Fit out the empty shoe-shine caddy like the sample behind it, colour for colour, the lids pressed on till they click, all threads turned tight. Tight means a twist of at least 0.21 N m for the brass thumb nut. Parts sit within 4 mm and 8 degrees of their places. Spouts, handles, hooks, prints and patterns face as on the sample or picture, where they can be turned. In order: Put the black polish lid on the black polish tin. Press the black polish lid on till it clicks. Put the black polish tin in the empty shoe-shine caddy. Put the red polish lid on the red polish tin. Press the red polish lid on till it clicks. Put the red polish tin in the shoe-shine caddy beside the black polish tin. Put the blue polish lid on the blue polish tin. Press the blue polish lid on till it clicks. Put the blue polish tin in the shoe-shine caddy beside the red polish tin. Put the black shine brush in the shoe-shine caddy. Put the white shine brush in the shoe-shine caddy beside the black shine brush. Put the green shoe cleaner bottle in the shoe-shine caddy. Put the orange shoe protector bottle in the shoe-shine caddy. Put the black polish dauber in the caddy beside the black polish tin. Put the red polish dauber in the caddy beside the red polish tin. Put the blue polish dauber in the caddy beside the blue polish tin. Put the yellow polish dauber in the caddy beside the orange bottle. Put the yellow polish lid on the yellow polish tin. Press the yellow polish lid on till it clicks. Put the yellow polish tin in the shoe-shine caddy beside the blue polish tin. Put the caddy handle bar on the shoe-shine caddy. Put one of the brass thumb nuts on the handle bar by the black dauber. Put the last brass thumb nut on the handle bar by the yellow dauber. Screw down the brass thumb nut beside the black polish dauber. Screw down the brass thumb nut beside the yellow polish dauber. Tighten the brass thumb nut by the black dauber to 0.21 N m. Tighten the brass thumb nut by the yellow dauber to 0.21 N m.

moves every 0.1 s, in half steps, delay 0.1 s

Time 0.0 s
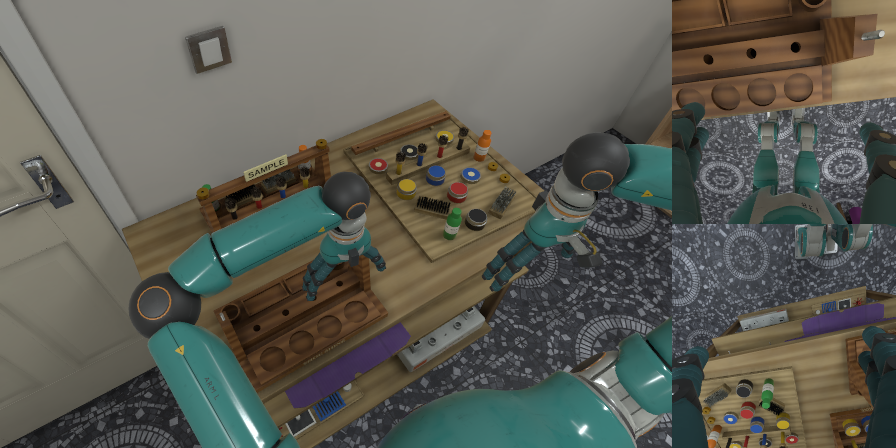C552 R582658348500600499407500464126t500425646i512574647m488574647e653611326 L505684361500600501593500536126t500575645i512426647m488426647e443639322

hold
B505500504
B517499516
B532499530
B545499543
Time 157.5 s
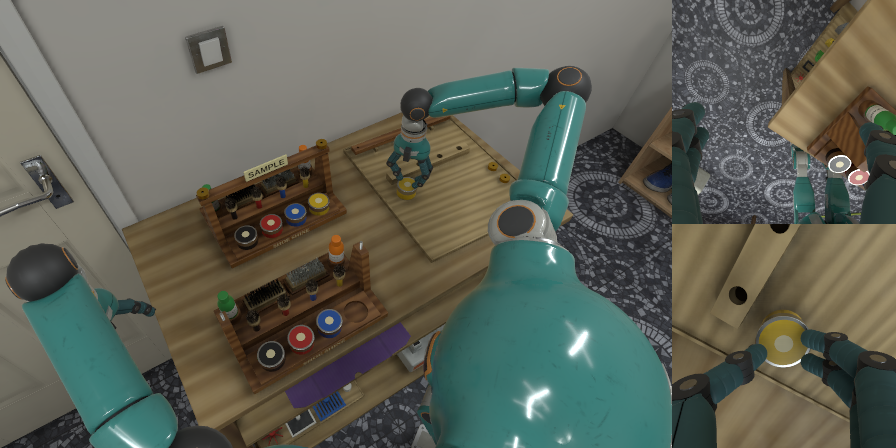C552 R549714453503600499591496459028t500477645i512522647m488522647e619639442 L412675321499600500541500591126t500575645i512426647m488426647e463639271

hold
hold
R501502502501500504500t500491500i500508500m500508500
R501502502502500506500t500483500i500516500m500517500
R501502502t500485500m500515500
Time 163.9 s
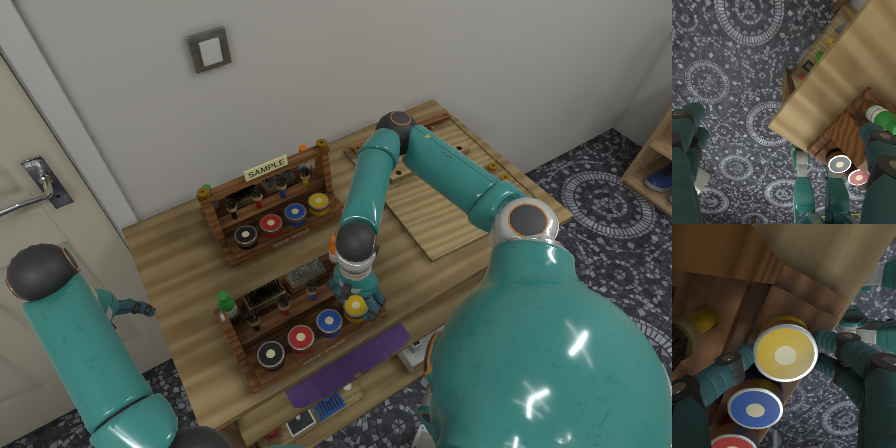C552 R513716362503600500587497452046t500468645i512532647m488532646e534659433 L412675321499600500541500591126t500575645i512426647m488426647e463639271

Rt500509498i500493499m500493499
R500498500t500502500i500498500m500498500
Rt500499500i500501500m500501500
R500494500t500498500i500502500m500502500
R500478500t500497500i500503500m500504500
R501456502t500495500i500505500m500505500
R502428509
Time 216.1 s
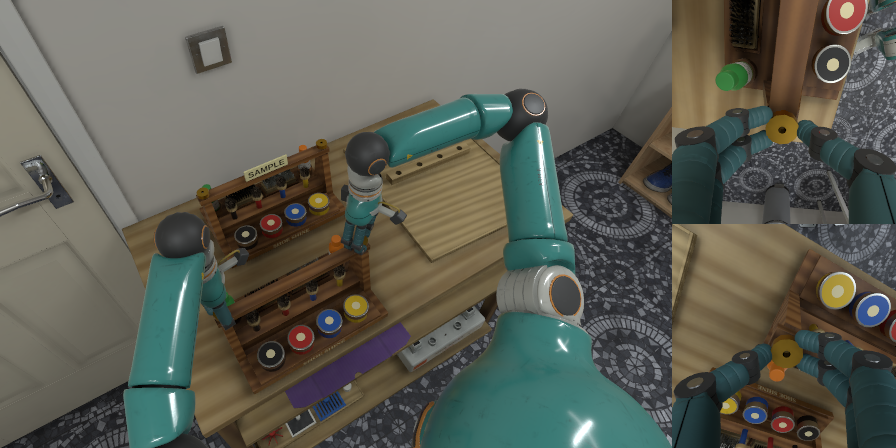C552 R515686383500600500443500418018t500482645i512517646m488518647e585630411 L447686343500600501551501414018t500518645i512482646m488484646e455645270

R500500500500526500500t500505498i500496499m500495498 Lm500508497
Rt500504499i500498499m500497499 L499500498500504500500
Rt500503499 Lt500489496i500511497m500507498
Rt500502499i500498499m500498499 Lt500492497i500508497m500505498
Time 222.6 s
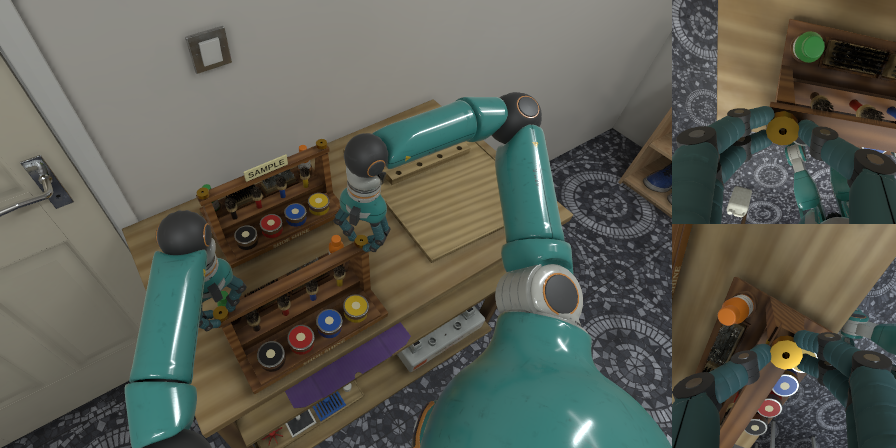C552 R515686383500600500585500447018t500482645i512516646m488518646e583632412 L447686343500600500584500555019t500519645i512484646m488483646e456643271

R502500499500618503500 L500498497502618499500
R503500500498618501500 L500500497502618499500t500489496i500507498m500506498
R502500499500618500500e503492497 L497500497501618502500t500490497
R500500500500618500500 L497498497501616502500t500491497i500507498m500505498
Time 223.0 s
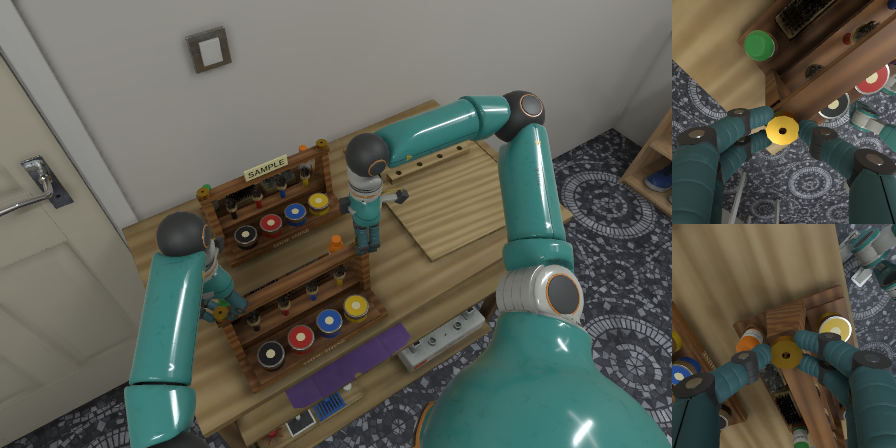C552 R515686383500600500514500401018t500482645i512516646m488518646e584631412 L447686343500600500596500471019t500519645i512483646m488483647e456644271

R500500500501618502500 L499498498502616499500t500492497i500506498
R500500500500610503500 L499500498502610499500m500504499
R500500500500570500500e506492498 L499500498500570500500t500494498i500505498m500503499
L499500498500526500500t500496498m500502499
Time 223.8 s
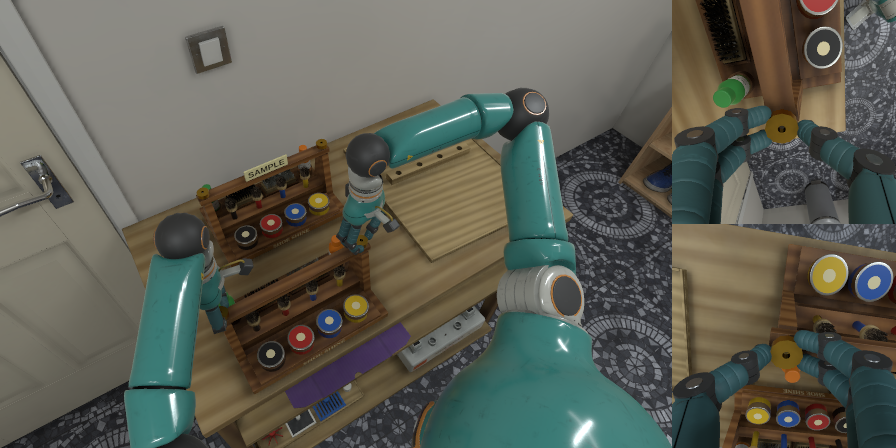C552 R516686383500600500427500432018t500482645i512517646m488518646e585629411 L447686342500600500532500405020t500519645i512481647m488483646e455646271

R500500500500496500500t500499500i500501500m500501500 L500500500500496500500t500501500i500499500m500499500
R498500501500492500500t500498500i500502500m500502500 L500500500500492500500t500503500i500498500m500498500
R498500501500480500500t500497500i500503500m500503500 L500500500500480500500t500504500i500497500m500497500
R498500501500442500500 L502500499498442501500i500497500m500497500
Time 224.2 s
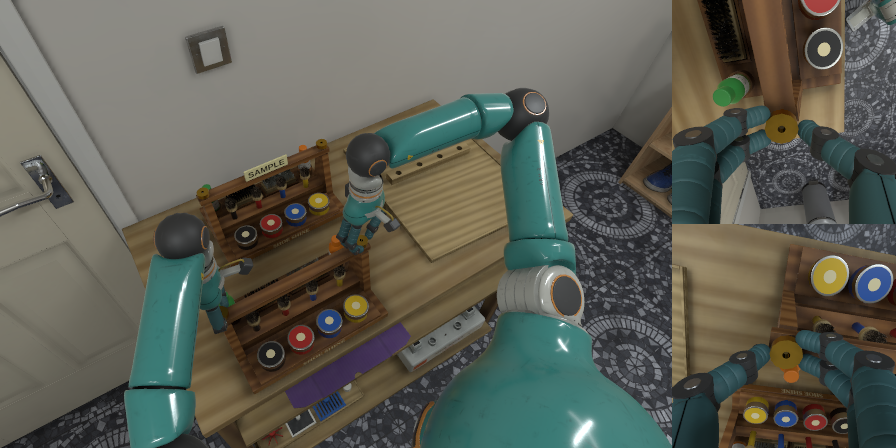C552 R516686383500600500428500430021t500480645i512518646m488519647e585629411 L447686342500600500534500406022t500520645i512480647m488482647e455646271

R500500500500404500500 L503500500498404501500t500501500m500497500
R500500500502386499500t500499500i500502500 L503498503500384500500e503486497
R499500498502384499500 L501500502499380498500t500501500
R499500498500382497500t500499500e496500501 L500500500499380498500t500501500
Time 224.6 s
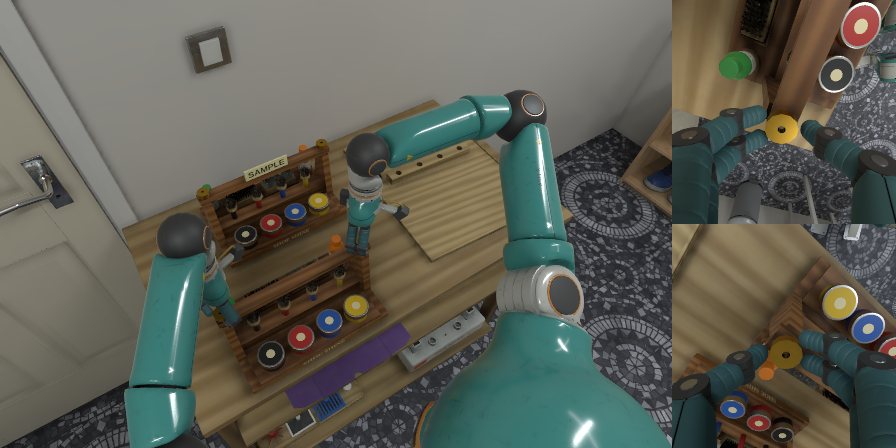C552 R515686383500600500481500402027t500478645i512521646m488522647e584631411 L447686342500600500582500443028t500523645i512477647m488478647e456644270

R497500500499380498500 L501500502498380501500
R499500498500380500500m500501500 L501500502498378501500
R499502498500382500500i500501500 L503502503498380501500
R499500498502382499500e497500500 L500500503500380500500
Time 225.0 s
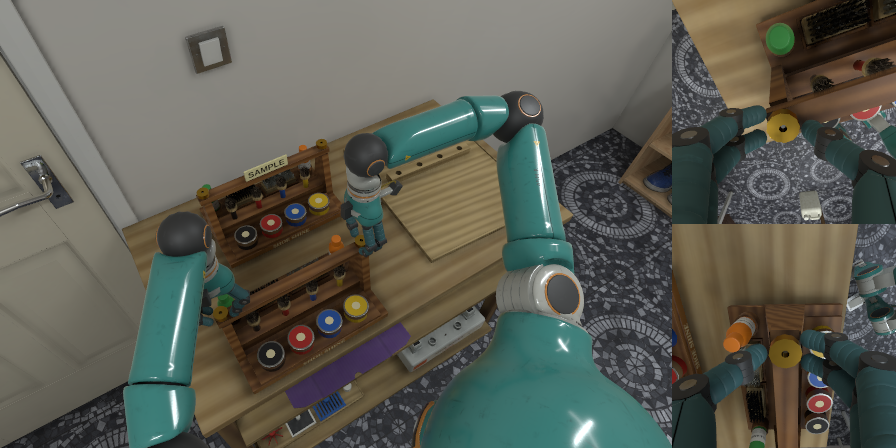C552 R515686383500600500564500423028t500477645i512522646m488522647e584632412 L447686343500600500596500528029t500524645i512477647m488478647e456642270

R499500498502382499500 L500500503500380500500
R500498497500382500500 L497500500499380498500
R502500499499380498500 L498500501497380500500
R502500499500380497500e498502501 L498500501498380501500
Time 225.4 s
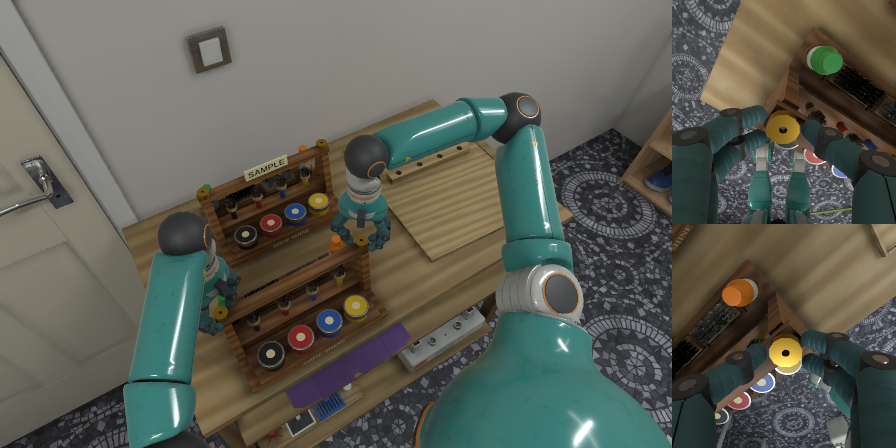C552 R515686382500600500600500500029t500477645i512523646m488523647e583633412 L447686343500600500539500592029t500524645i512477647m488478647e457641270

R502500499500382500500 L498500501498380501500
R502500499500382500500 L497498500500378500500
R502502499500382500500 L500500500500380500500e504484499
R500500500500380500500e500502500 L499500498497380500500
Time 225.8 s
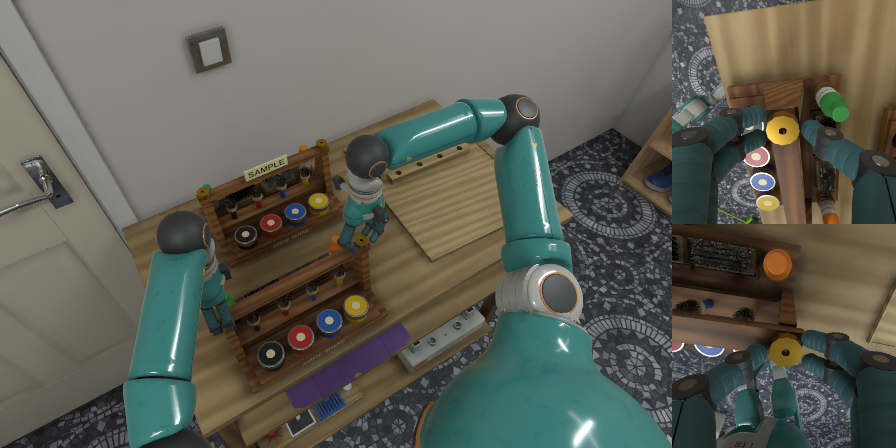C552 R515686382500600500564500576029t500477645i512523646m488523647e583634413 L447686343500600500453500588029t500524645i512477647m488478647e457639271

R503498500502382499500 L499500498497380500500
R503498500502382499500 L499498498498380501500
R501502502499382498500 L499502498498380501500
R501502502499380498500e501504502 L500500500500378500500
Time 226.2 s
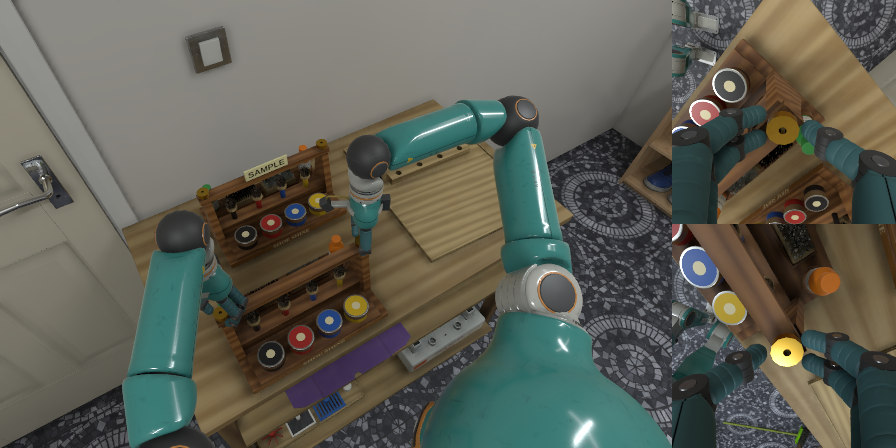C552 R515686382500600500493499600029t500477645i512523646m488523647e583635413 L447686343500600500405500530029t500524645i512477647m488477647e458636270

R501500502500382500500 L502500499500380500500
R500498500500382500500 L500500497498380501500
R500500500502380499500e498504501 L502500499499388498500
R500502503502380499500 L502500499500428500500
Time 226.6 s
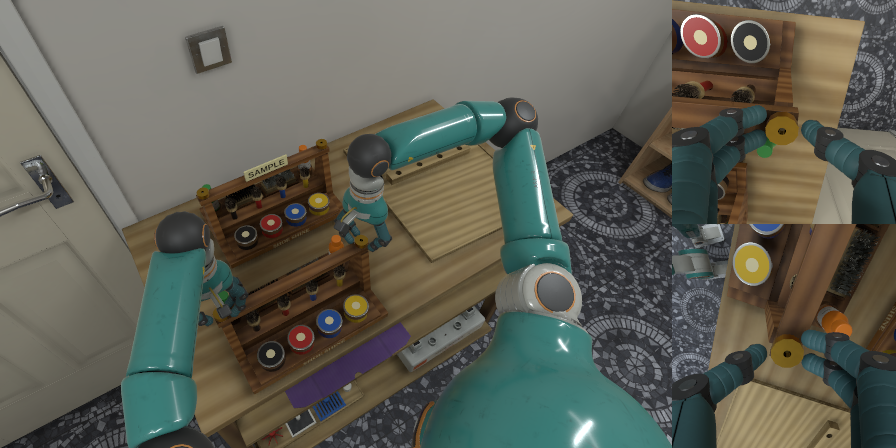C552 R516686382500600500413500549029t500477645i512523646m488523647e583637414 L447686343500600500423500436029t500524645i512477647m488478647e459633270

R500500503499390498500
R500500500499430498500 L500500500500496500500
R500500500500474500500
hold
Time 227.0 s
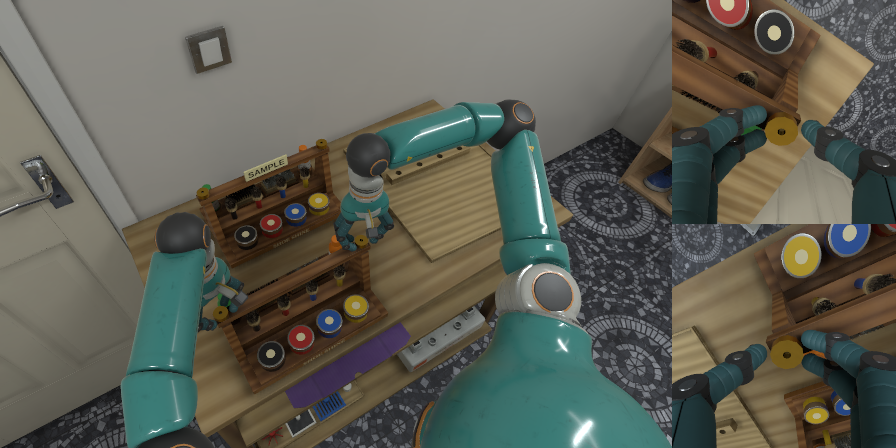C552 R516686383500600499402500478029t500477645i512523646m488523647e583638414 L447686342500600500448500415029t500524645i512477647m488478647e460632269

hold
R500500500500502500500t500504500i500497500m500496500 L499500498500502500500t500496500i500505500m500504500
R500500500500504500500i500496500m500495500 L497500500500504500500m500505500
R500500500500504500500t500504500m500495500 L497500500500504500500t500495500i500505500
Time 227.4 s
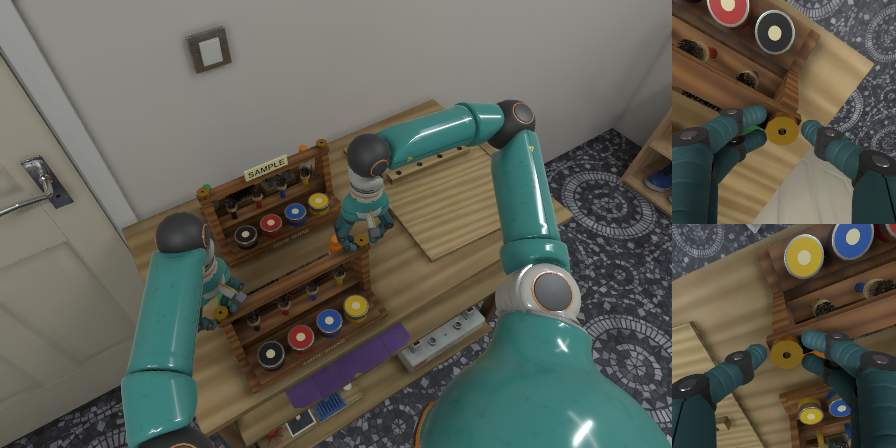C552 R516686383500600500403500476029t500477645i512523646m488523647e583638414 L447686342500600500447500415029t500524645i512477647m488478647e460632269

R500500500500506500500t500500501i500501500m500499500 L500500500500506500500t500493498i500506498m500505498
R500500500500512500500t500510496i500494498m500493497 L499500498500510500500t500486494i500512495m500510496
R500500500500522500500t500519491i500486495m500485494 L499500498500522500500t500489495i500510496m500509497
R500500500500558500500t500517493i500487496m500487495e500492497 L500500500500558500500t500489496i500511496m500509497
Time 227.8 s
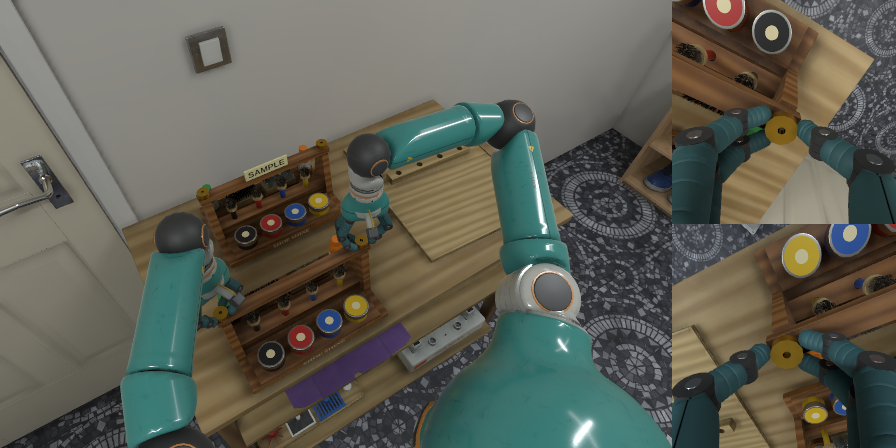C552 R516686383500600500402500482021t500481645i512520646m488519646e583638414 L447686342500600500443500418019t500518645i512482647m488483646e459632269

R499498498500596500500t500514495i500489497 L498500501500592500500t500489496i500512496m500510497
R499498498500614500500m500489497 L498500501500608500500t500490497i500510497m500508498
R499498498501618502500e500492497 L498500501502612499500
R499498498501618502500m500490497 L500500500502614499500t500491497
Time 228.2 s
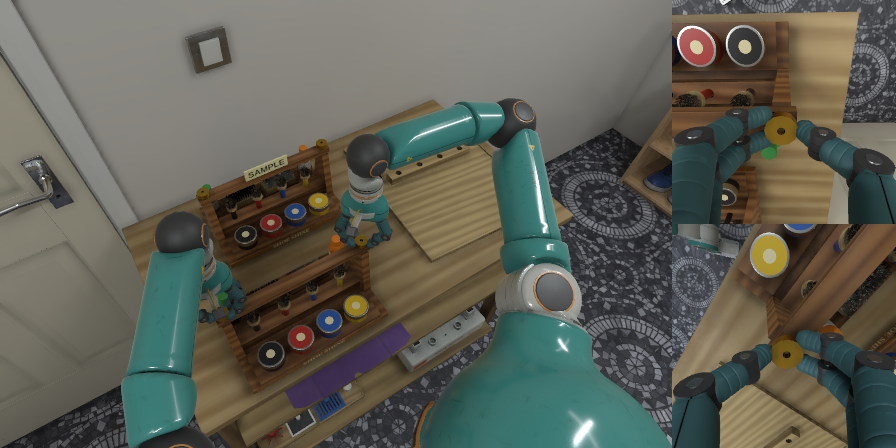C552 R516686382500600500409500541018t500482645i512518646m488517646e583637414 L446686343500600500407500463018t500518644i512482646m488483646e459635270

R499500498501618502500t500513495i500491497 L500500500503614500500i500509498m500507498
R500500500498618501500t500512495m500491497e502492496 L500500500501614502500t500492497i500508498
R498500501498618501500t500511496i500492497m500492497 L500500500500614500500t500493498i500506498m500506498e500506503
R498500501500620500500t500510496 L500500500500614500500
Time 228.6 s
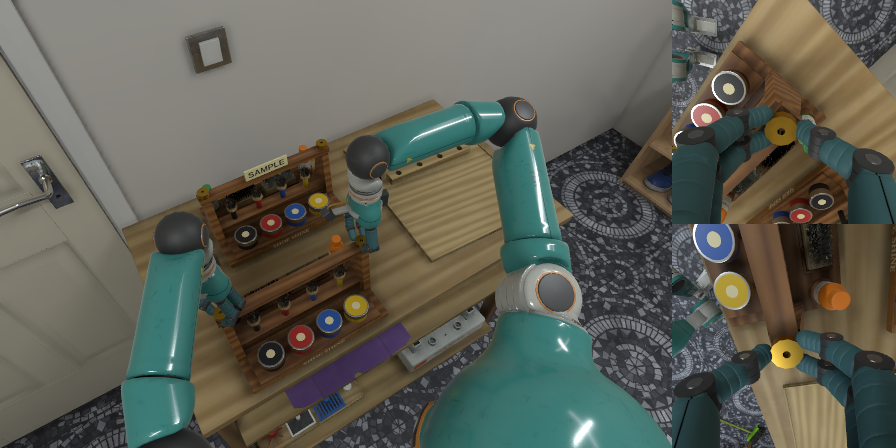C552 R515686382500600500472500596018t500482645i512518646m488517646e583635413 L446686343500600500410500544018t500518645i512483647m488483646e458637270

R498500501500620500500t500511495 L500500500502614499500
R498500501501618502500t500512495 L500500500502612499500
R500500500501618502500e502490496 L502500499503612500500
R500498500500618500500t500514495i500491497m500491497 L502500499501614502500t500494498i500505499m500504499
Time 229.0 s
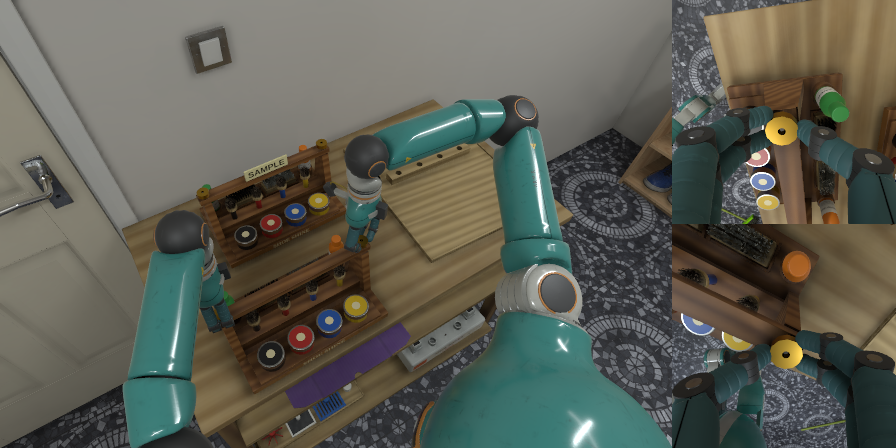C552 R515686382500600500556500583018t500482645i512518646m488517646e583634413 L447686343500600500473500596018t500518645i512483646m488483646e457639271

R501498502500618500500i500490497m500490497 L500500497500614500500
R501500502500618500500t500515494 L500500497500612500500i500504499m500503499
R501500502501618502500e503492497 L500500497502612499500t500494498
R501500502501616502500t500514495i500491497m500491497 L500500497502614499500t500495498i500502499m500502499
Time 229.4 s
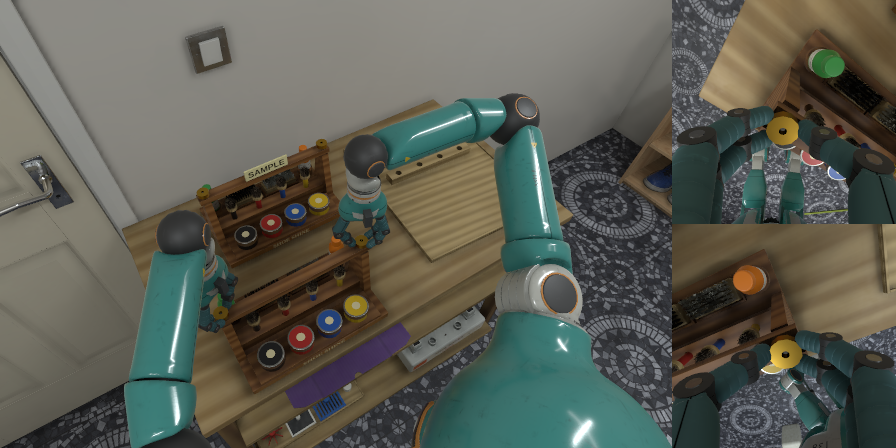C552 R515686383500600500600500510018t500482645i512517646m488516646e583633412 L447686343500600500553500585018t500519645i512483647m488484646e457642271

R501500502498618501500 L499500498503606500500m500501500
R501500502498618501500t500513495i500492497m500492497e503494497 L499500498501566502500t500495498
R501500502500618500500 L499500498500526500500t500493498i500504499
R503500500500618500500t500512496m500493498 Lt500491497i500505499m500503499
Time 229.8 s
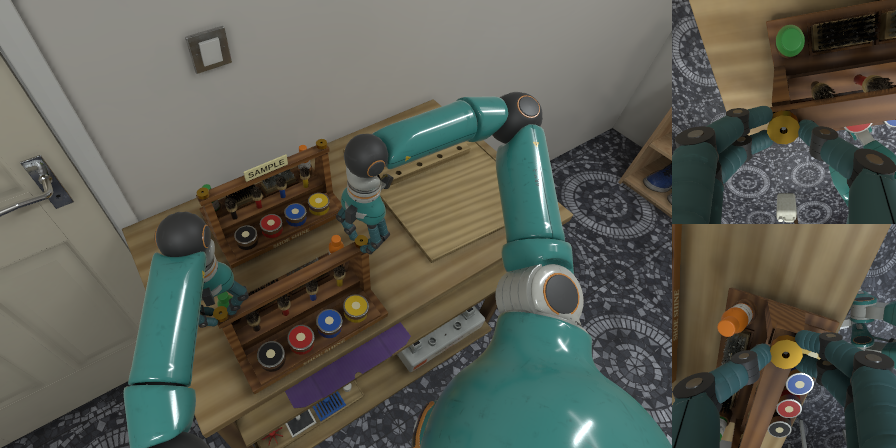C552 R515686383500600500572500431018t500482645i512518646m488517646e584632412 L447686343500600500595500531019t500520645i512483646m488484646e456643270

R503500500500618500500i500493498e505492496
R503500500501618502500 Lt500492497
R502500499501618502500t500511496 Li500503499
R502500499498618501500 Lt500493497m500502499
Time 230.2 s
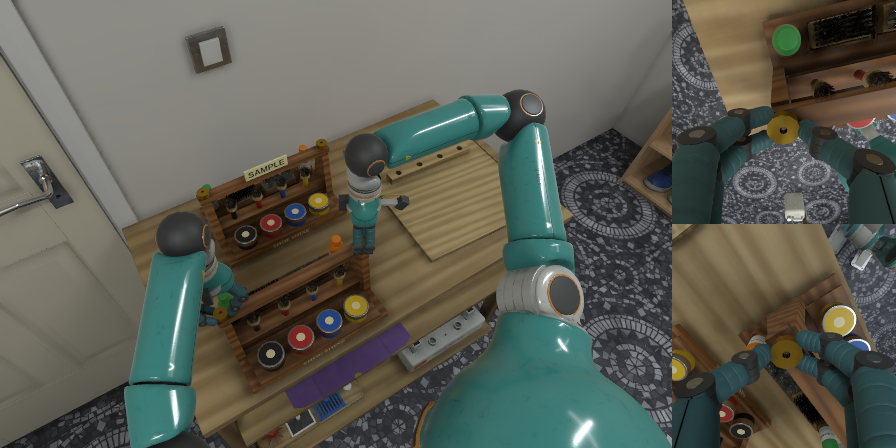C552 R515686383500600500493500400018t500482645i512518646m488517646e584630411 L447686343500600500596500528018t500519645i512483646m488484646e456643271

R502500499498612501500t500509497i500493498m500493498e505492496 Lt500493498
R502500499500570500500i500494498m500494498
R500500500500526500500 Lt500491497i500504499m500503499
R500500500t500508497
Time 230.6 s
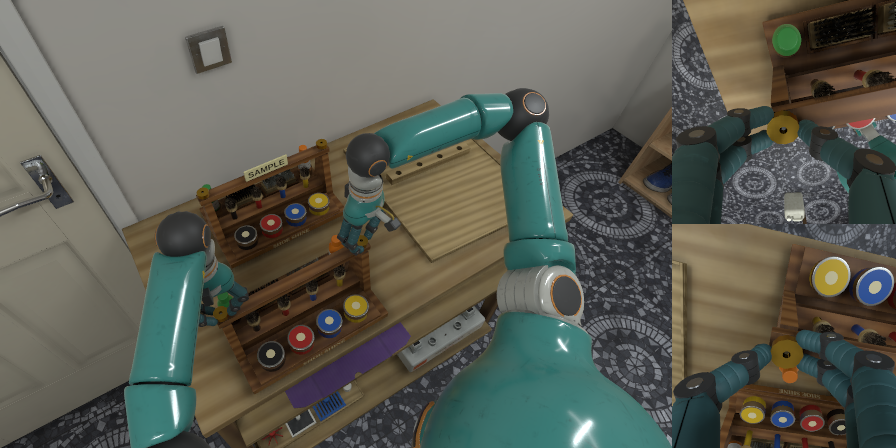C552 R516686383500600500428500430019t500482645i512518646m488517647e585629411 L447686343500600500596500528018t500519645i512483646m488484646e456643271

Ri500494498m500494498
Rt500506498i500495499m500496499 Lt500492497
R500500500500498500500t500502500i500498500m500498500
R500500500500496500500t500499500i500501500m500501500
R500500500502492499500t500498500i500502500m500502500
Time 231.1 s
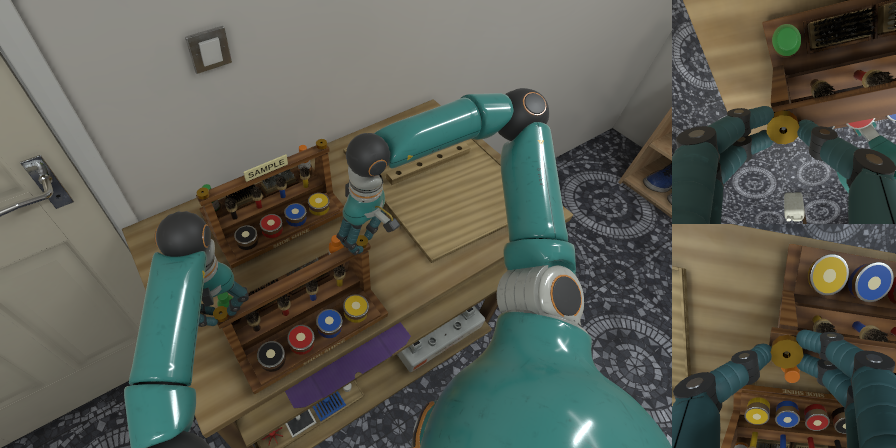C552 R516686383500600499427499431020t500481645i512519646m488518647e585629411 L447686343500600500596500528018t500519645i512483646m488484646e456643271

R500500500502480499500t500497500i500503500m500503500
R499500498500444500500t500497500i500503500m500503500
R497500500500406500500
R497500500500388500500t500498500i500501500m500502500
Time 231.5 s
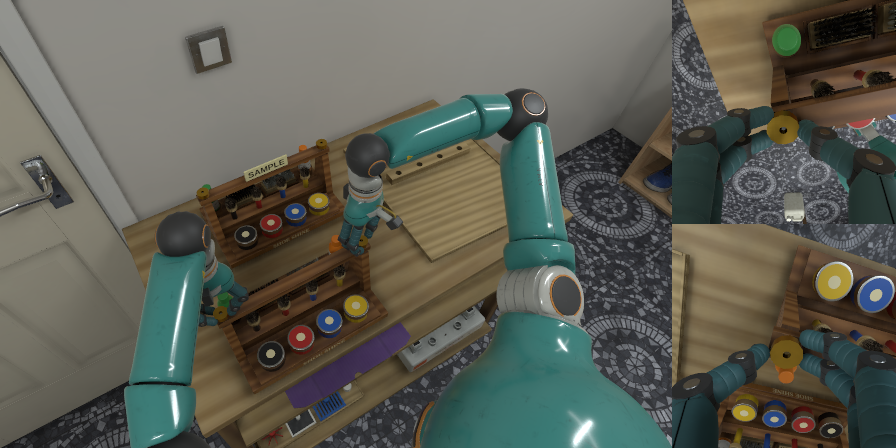C552 R516686383500600500443500418026t500478646i512522647m488521647e585630411 L447686343500600500596500528018t500519645i512483646m488484646e456643271

R497500500502386499500e498500501
R499500498502386499500
R499500498499384498500
R499502498499384498500
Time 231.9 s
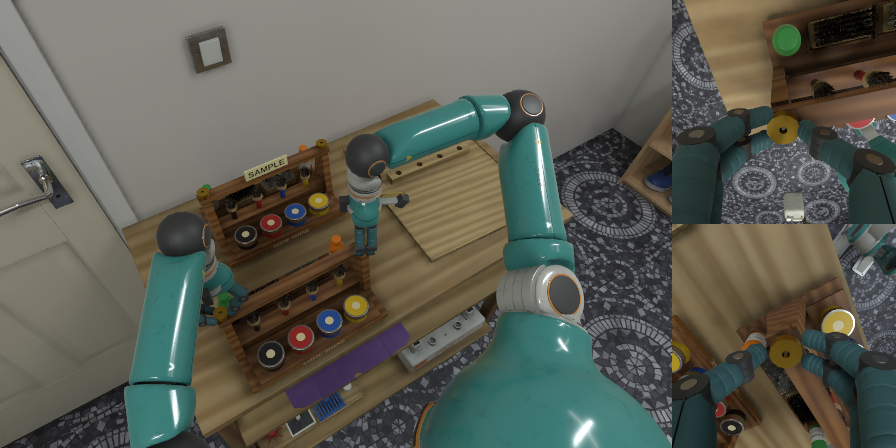C552 R515686383500600500512500401029t500477646i512523647m488522647e584631411 L447686343500600500596500528018t500519645i512483646m488484646e456643271

R499500498500384500500e498504501
R499500498502384499500
R499500498502384499500
R499500498500384500500e497502500
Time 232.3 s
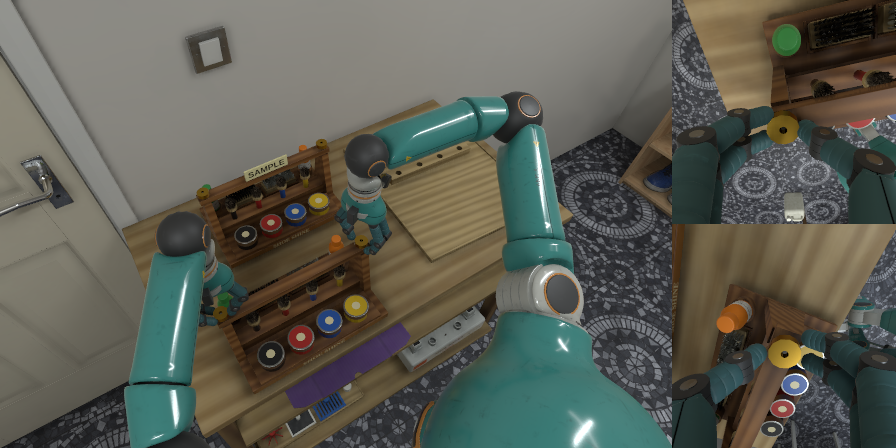C552 R515686383500600500588500453029t500476646i512523647m488523647e583632412 L447686343500600500596500528018t500519645i512483646m488484646e456643271

R500500497500384500500
R500500497500386500500
R502500499500386497500
R502500499502384499500e497502500
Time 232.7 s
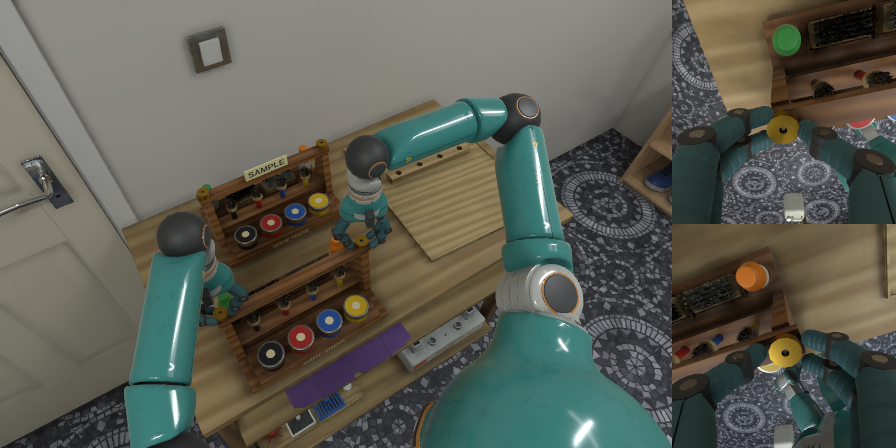C552 R515686382500600500593500536029t500476646i512523647m488523647e583633413 L447686343500600500596500528018t500519645i512483646m488484646e456643271

R500500500500384500500
R500500500500384500500
R502500499499384498500
R502500499500384497500e501502502
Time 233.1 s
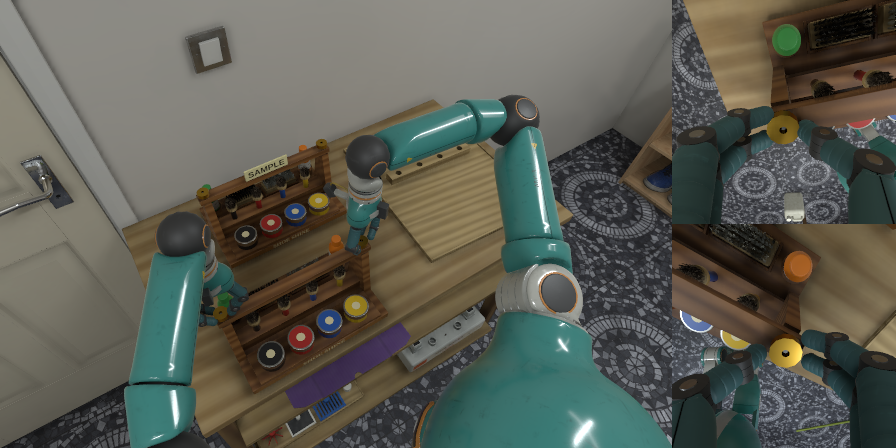C552 R515686382500600500534500594029t500476646i512523647m488523647e583635413 L447686343500600500596500528018t500519645i512483646m488484646e456643271

R501500502502386499500
R500500500500384500500
R501500502499384498500
R501500502500384500500e500502500
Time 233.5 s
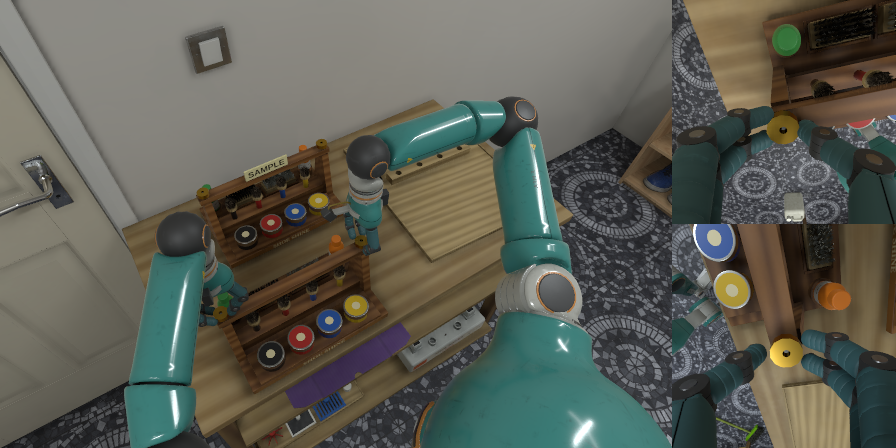C552 R516686382500600500461500592029t500476646i512523647m488523647e583636413 L447686343500600500596500528018t500519645i512483646m488484646e456643271

R500500500500392500500
R500500500500432500500
R500502500500474500500
hold
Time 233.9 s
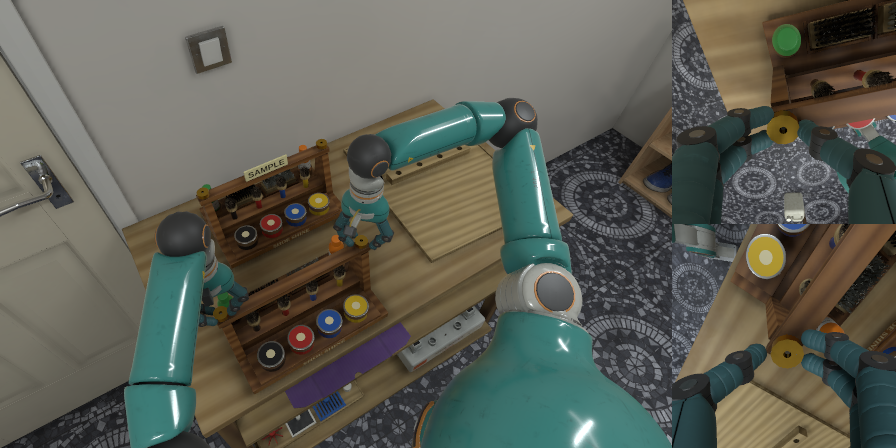C552 R516686382500600500406500534029t500476646i512523647m488523647e583637414 L447686343500600500596500528018t500519645i512483646m488484646e456643271

hold
R499500498500504500500t500505500i500496500m500495500
Ri500495500
R499500498500504500500i500495500 Lt500491497i500503500m500502500
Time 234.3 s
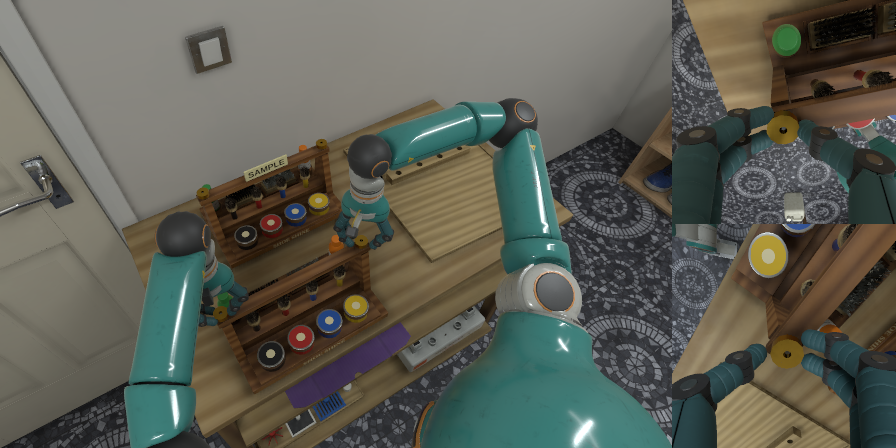C552 R516687382499600500406499533027t500477646i512522647m488522647e583637414 L447686343500600500596500528018t500519645i512483646m488484646e456643271

R500500500500506500500t500506498i500496499m500494498
R500500500499512498500t500508497i500495498m500493497
R500500500499522498500t500506497i500496498 Lt500492497i500502499
R499500498500560500500t500507498i500495499m500493498 Lt500494498m500501500
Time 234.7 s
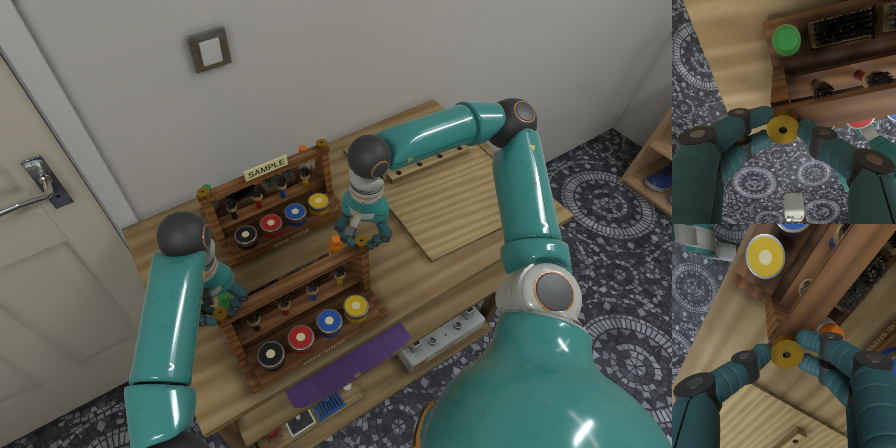C552 R516687382500600500407500538019t500482645i512518646m488519647e583637414 L447686343500600500596500528018t500519645i512483647m488484646e456643271

R499498498501598502500m500493498e502490496 Lt500495498i500501500
R499498498501614502500t500508497i500494498m500492498 Li500501500
R499500498500618500500t500508497i500495498
R499500498500620500500t500507498m500493499 Lt500494498
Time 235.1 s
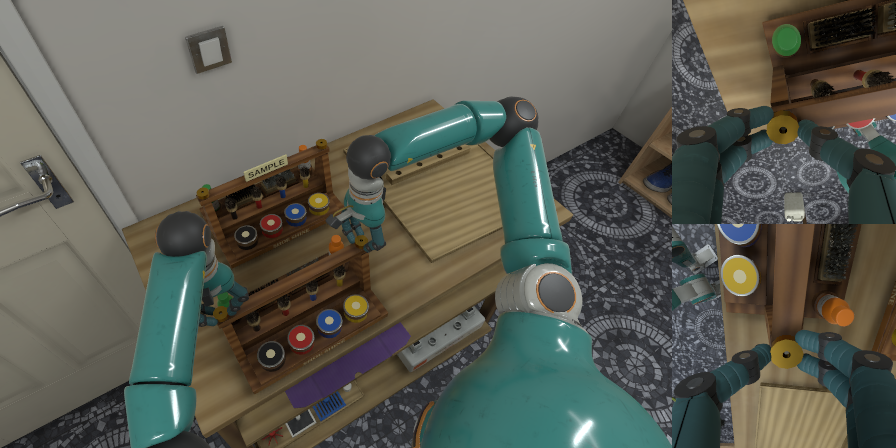C552 R516687382499600500437500578018t500482645i512517646m488518646e583636413 L447686343500600500596500528019t500519645i512483647m488483646e456643271

R497498500500620500500t500506498i500496499m500494498e500490497
R500500500498620501500
R500500500500620503500i500497499m500491497
R498500501500620500500t500503499i500499500m500497500
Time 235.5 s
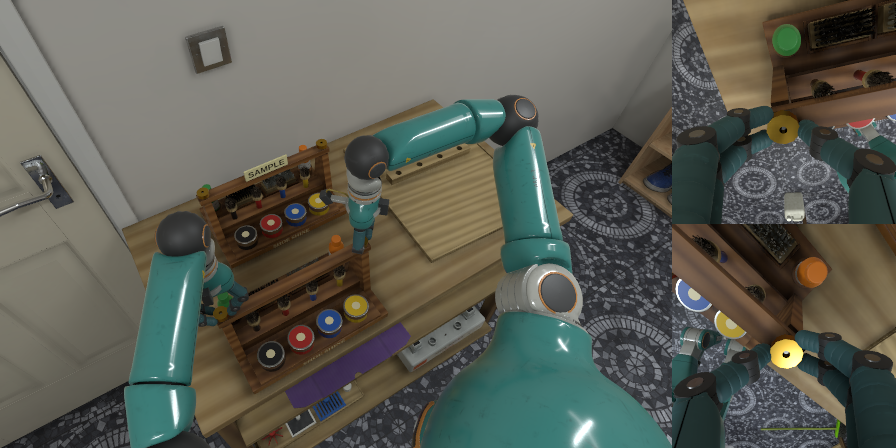C552 R515687382500600500531500595018t500482645i512517646m488518647e583634413 L447686343500600500596500528019t500519645i512483647m488483646e456643271

R498500501500620500500m500498500e500492497
R498500501500620500500
R500500500501620502500
R498502501501618502500e503492497
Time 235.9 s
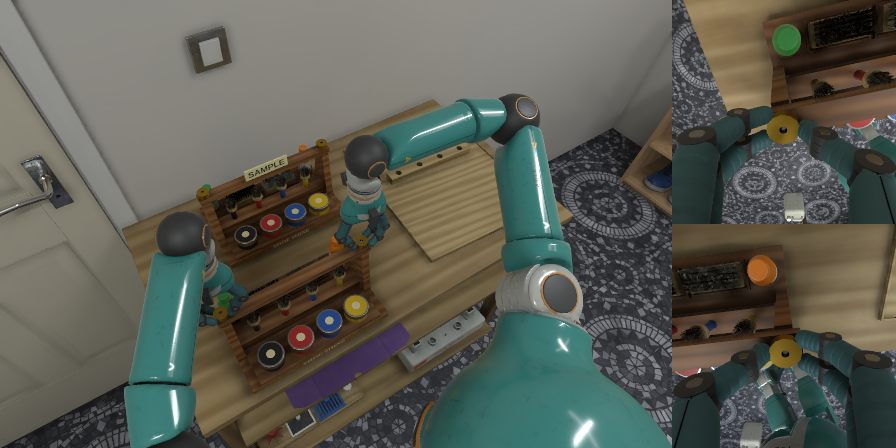C552 R515686382500600500593500537021t500481646i512517646m488520647e583633413 L447686343500600500596500528019t500519645i512483647m488483647e456643271

R500502503500620503500m500494498
R501500502498620501500
R501500502500612500500
R501500502500570500500e499492496
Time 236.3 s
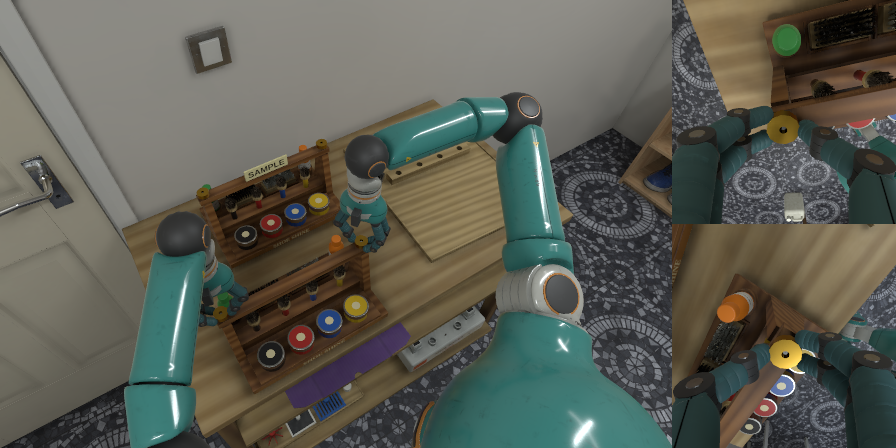C552 R515687383500600500587500451019t500481646i512517646m488517647e583632412 L447686343500600500596500528019t500519645i512483647m488483647e456643271

R500500500500526500500
hold
hold
R500500500500502500500t500508497i500497498m500495498
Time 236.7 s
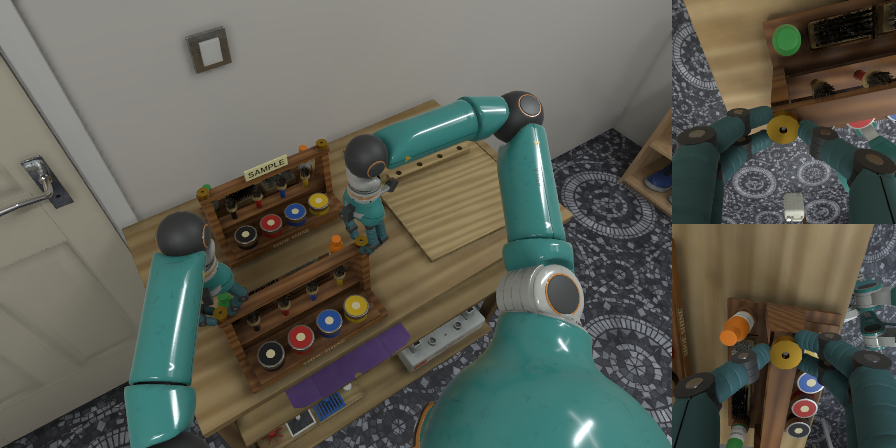C552 R515687383500600500568500427019t500481646i512517646m488518647e584631412 L447686343500600500596500528019t500519645i512483647m488483647e456643271

R501500502500508500500t500519492i500488496m500486495
R501500502500514500500t500530484i500479491m500477490
R500500500500522500500t500535479i500474488m500472486
R502500499500536500500
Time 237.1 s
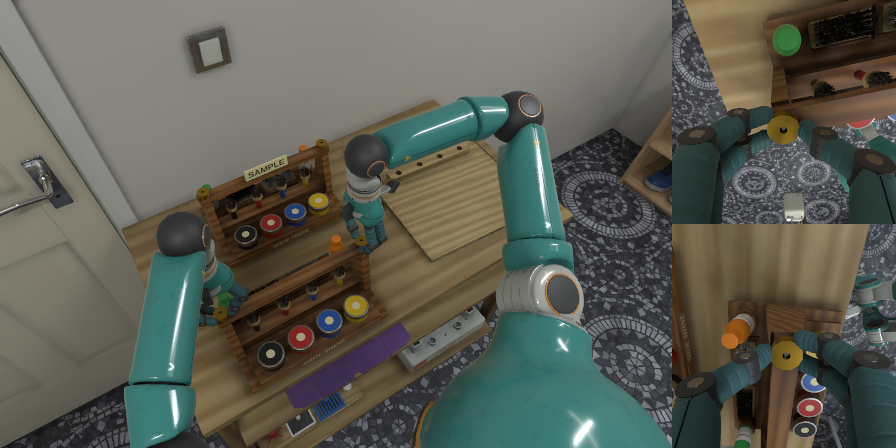C552 R515687383500600500563500422016t500483645i512515646m488517646e584631412 L447686343500600500596500528019t500519645i512483647m488484647e456643271

R502500499500548500500m500471486
R502500499500552500500
R500500500500500500500i500477489 L500500500
hold
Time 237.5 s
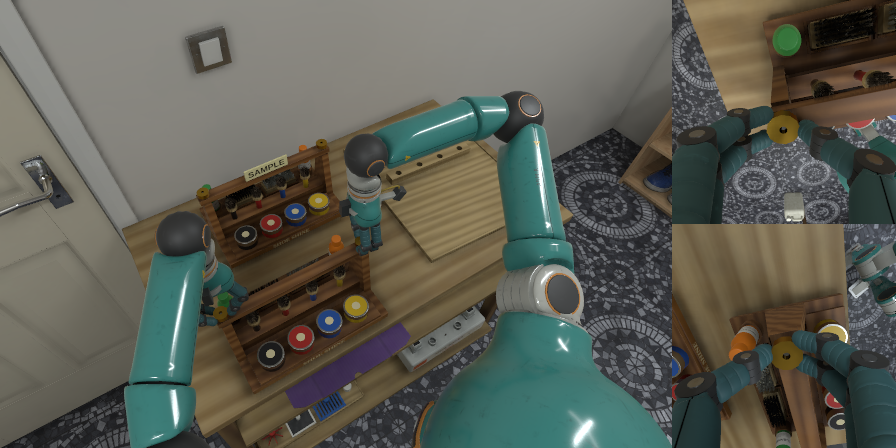C552 R515687383501600499538499407015t500483645i512515645m488517646e584631412 L447686343500600500596500528019t500519645i512483647m488484647e456643271

hold
hold
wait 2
R500500500500506500500
R500500500500516500500i500476488m500473487 Lt500496499i500501500m500500499
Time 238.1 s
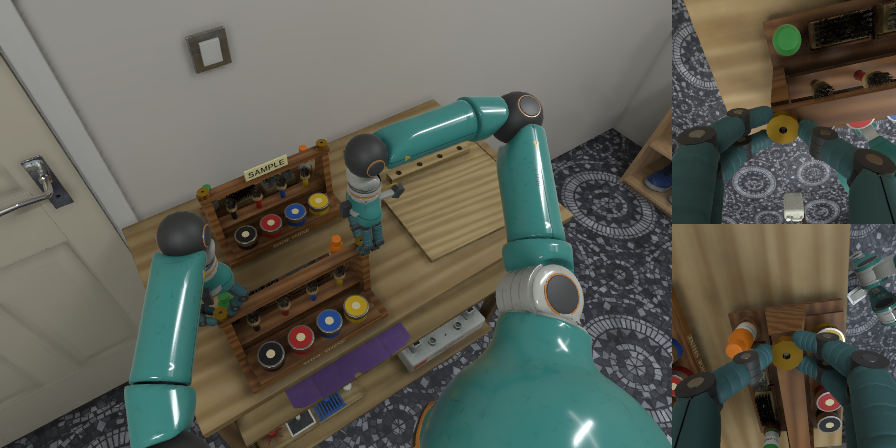C552 R515687383501600499546499411015t500484645i512515646m488516646e584632412 L447686343500600500596500529019t500519645i512483647m488483647e456643271

R500500500500530500500
R500500500501542502500
R501500502501548502500 Lm500501500
R501500502500546500500 Lt500495498
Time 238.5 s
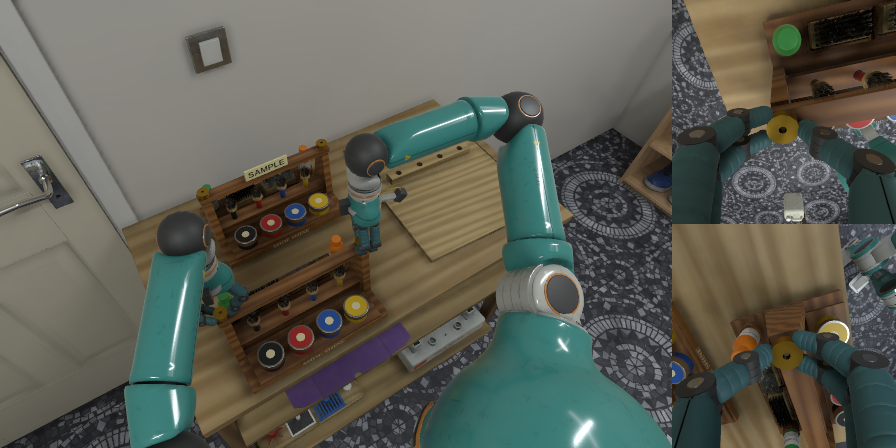C552 R515687383500600499527499404015t500483645i512515646m488516646e584632412 L447686343500600500596500529019t500519645i512483647m488483646e456643271

R500500500502536499500e500492497 Lt500494498i500502499m500502500
R500500500500492500500 L500500500i500503499
Lt500494498
hold
